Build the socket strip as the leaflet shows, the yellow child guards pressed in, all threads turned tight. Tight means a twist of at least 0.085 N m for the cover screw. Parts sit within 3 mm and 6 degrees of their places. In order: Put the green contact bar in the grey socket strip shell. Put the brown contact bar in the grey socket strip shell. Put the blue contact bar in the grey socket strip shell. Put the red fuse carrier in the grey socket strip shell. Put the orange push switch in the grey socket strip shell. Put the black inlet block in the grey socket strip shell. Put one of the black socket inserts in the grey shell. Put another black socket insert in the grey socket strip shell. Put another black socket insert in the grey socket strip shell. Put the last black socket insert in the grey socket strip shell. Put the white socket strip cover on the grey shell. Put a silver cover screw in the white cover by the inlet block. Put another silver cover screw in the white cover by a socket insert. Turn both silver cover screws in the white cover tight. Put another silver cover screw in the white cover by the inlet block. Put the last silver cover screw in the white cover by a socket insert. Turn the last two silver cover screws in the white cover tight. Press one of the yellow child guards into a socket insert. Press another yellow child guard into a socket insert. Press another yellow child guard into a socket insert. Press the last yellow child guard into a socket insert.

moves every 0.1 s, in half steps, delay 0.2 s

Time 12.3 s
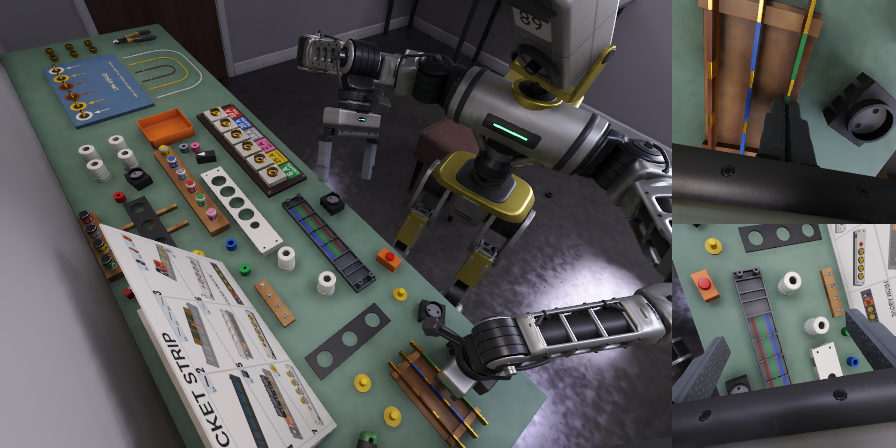C552 R518619375499587451421469448110e495601464 L568669292501600500578499563002e636593304

R529518548539512493500e515376516
R522518559541516494500e517394514
R519514564544518494500e513430498
R513504550534514499500e507458490
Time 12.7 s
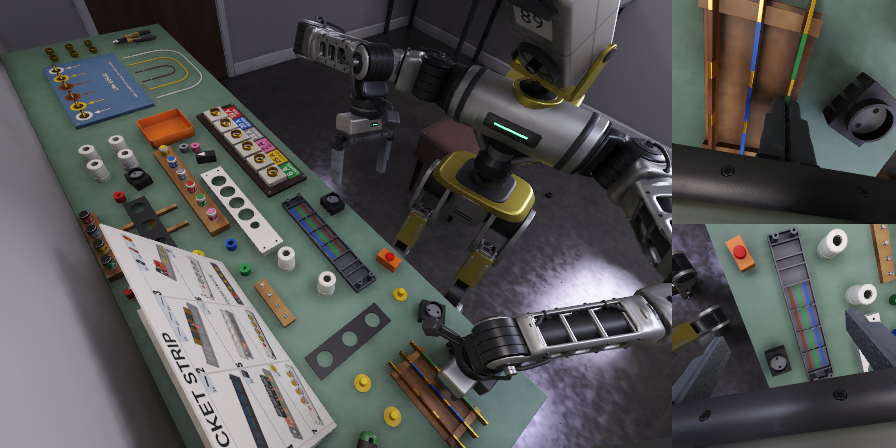C552 R524623384502597475416488447110e496587463 L568669292501600500578499563002e636594304

R508502535526508502500e502478486
R505500527520506502500e502482489
R504500520514504502500e501488493 Le500492500
R503498514510504501500e500492497
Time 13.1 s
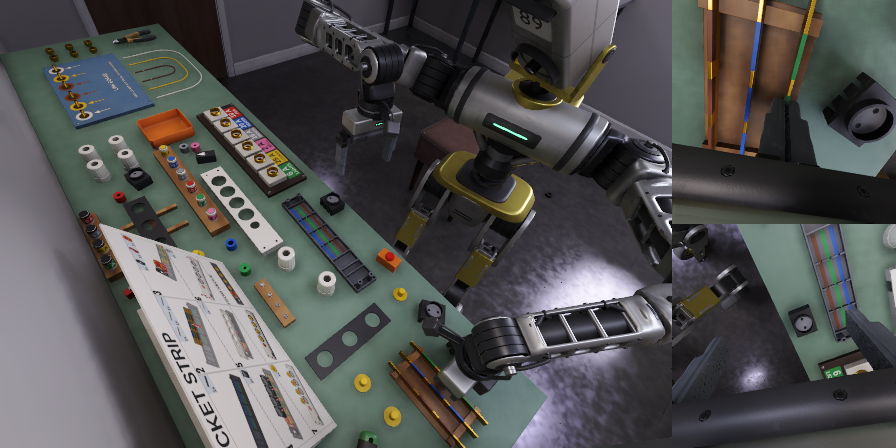C552 R527624393501600496412498453110e497580461 L568669292501600500578499563002e636594304

hold
hold
hold
L500480500
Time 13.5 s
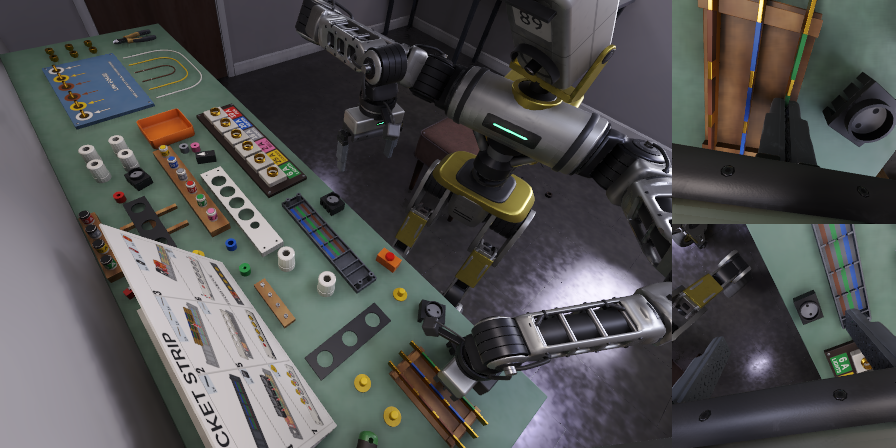C552 R527624395500600500411500455110e497579460 L568669292501600500578499563002e636593304

L500456500
L499430507
L498420517
L492432550e504458507
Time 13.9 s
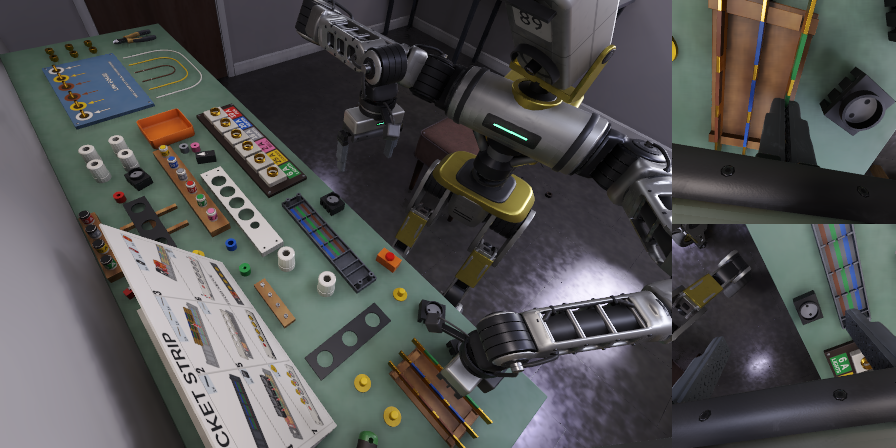C552 R527624395500600500411500455110e497579460 L568660293500600500578499563002e637589304

L486454585e495462509
L481476608500500500500e482472511
L480492615e472480512
L480498618
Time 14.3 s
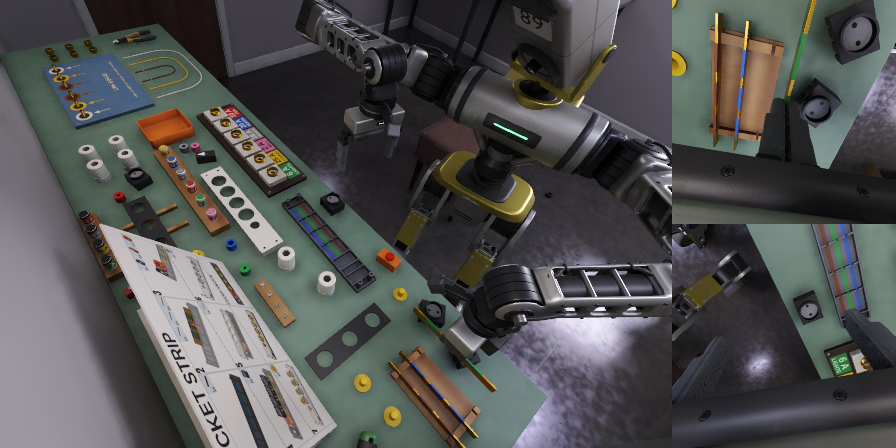C552 R527624395500600500411500455110e497579460 L566649309500600500578500562002e636582306

L480500618
L480500618500498500500
L480500618e443484529
L479500620e438484535
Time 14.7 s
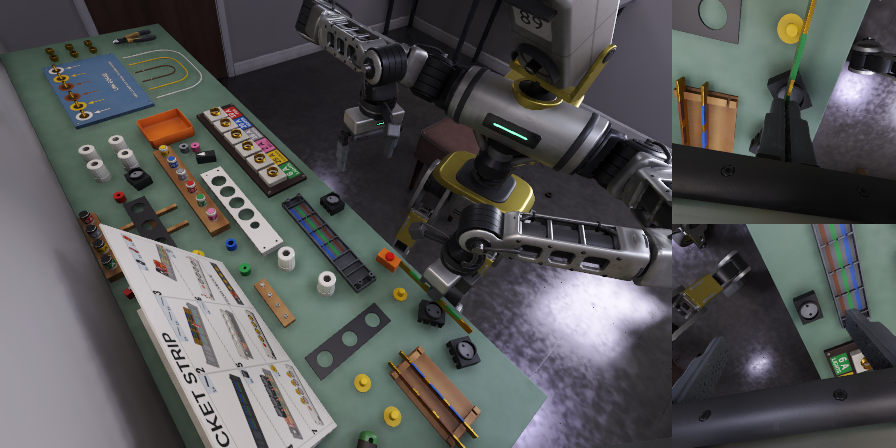C552 R527624395500600500411500455110e497579460 L561649334500600500578500563002e627579310

L480500618e436488539
L481500608e439490542
L484500594e446494540
L488500568e460498531
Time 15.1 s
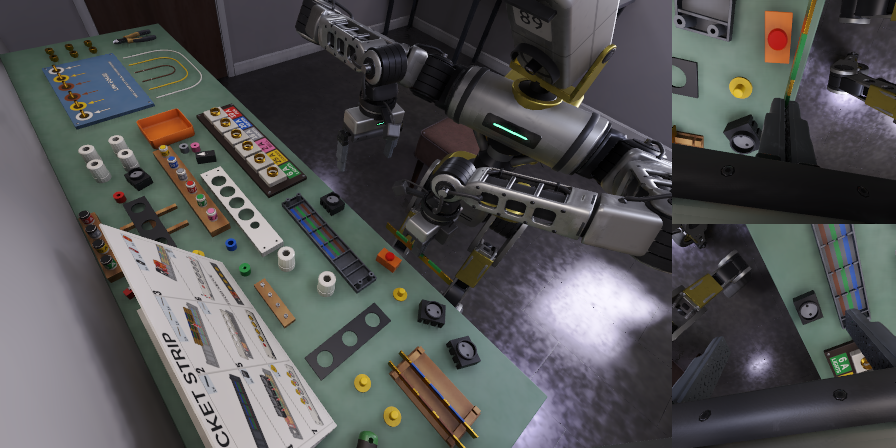C552 R527624395500600500411500455110e497579460 L557649359500600499577500563002e613576318

L493500546e475498521
L497498521e490496510
hold
hold
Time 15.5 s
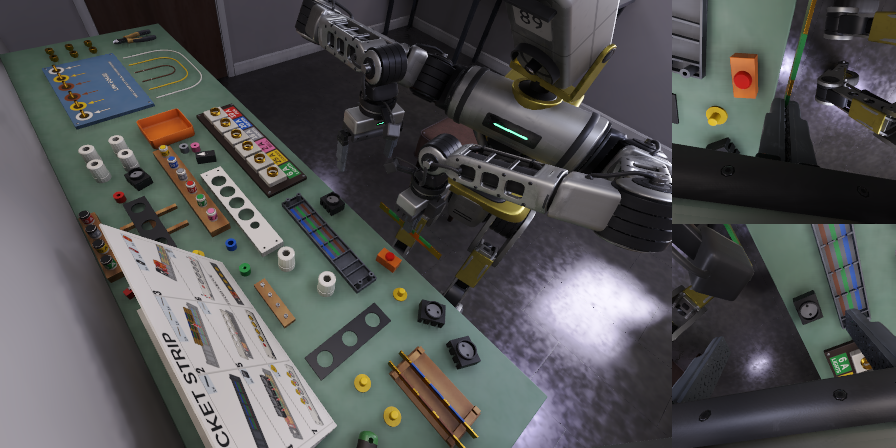C552 R527624395500600500411500454110e497579460 L555649370500600500577500563002e607575324

hold
hold
B500500499
B498500493
B494500480
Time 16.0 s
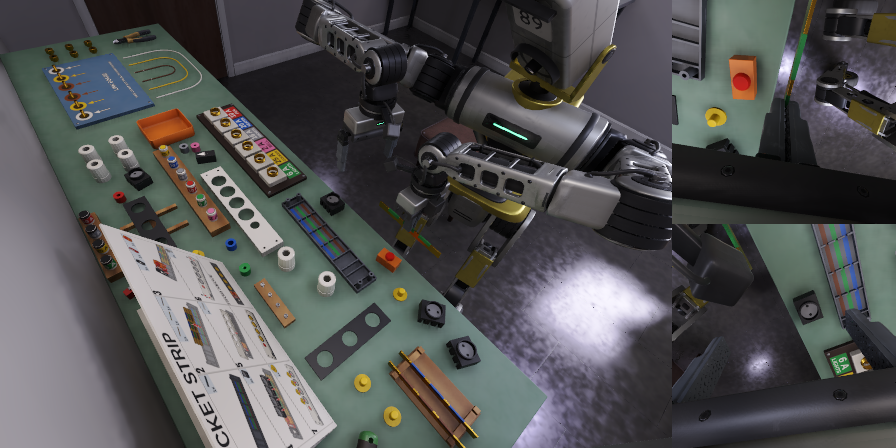C552 R527624395500600500411500455110e497579460 L555649370500600500578500563002e607575324

R500500503 L500500503 B489500466
B484501453
R500500503 B481501442
B479501434
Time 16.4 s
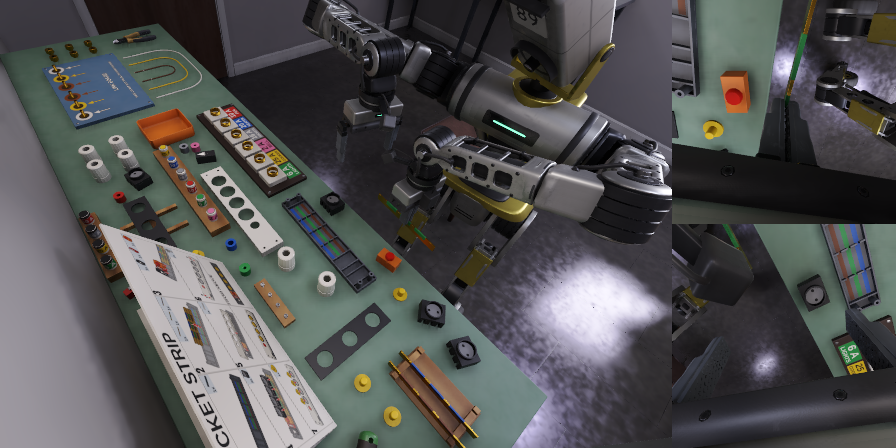C552 R528624407500600500407500463110e504579474 L553649379500600500583500556002e601575328

R500500503 L499500501 B477501429
B476502426
B476502426
B478502430
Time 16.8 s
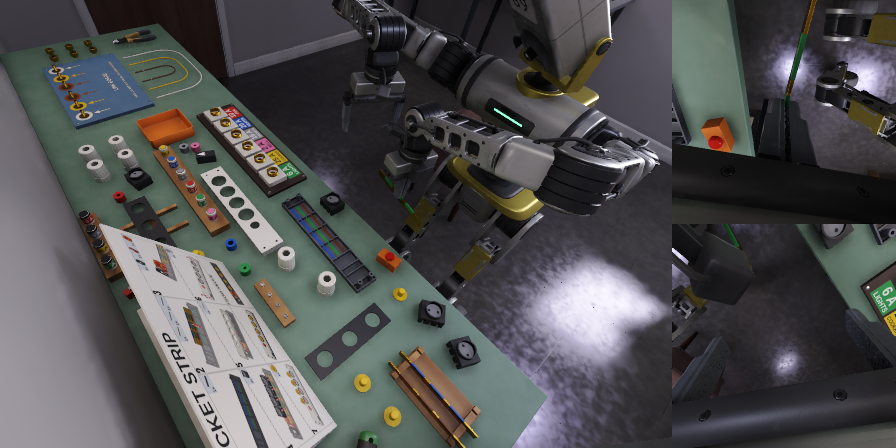C552 R534624433500600500401500483110e525579504 L553649401500600500593500537002e588575341

B480501436
B483501445
B486501457
R500500497 B490500470
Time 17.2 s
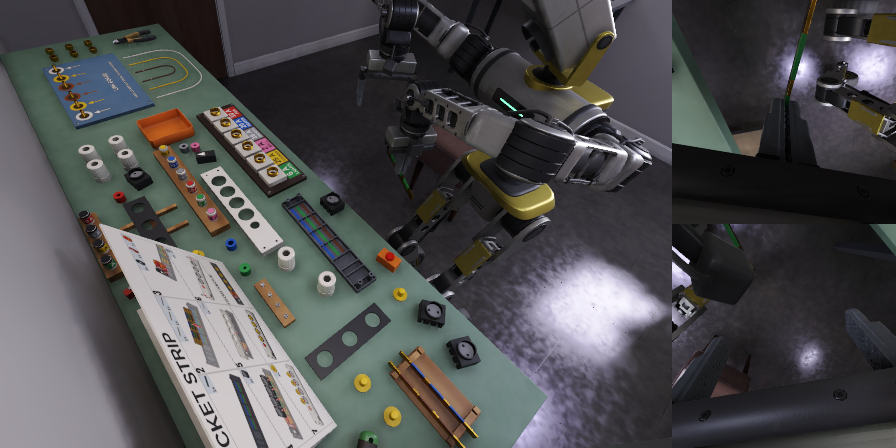C552 R544624456500600500400500503110e549579527 L557649420500600499598500519002e580575355

L500500497 B495500484
B502500492
R497500497 B512500487
B524499474
